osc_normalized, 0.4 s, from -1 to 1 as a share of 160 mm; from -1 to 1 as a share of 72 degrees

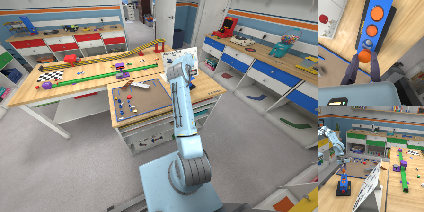R 692 -357 160, 25 -23 -94, -66 -75 1, 27. Base. Camera 13 157 699, 62 -24 -75, -35 -93 0

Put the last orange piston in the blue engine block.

[0.054, -0.059, -0.168, -0.002, -0.007, 0.000, 1.00, 0.000, 0.000, 0.000]
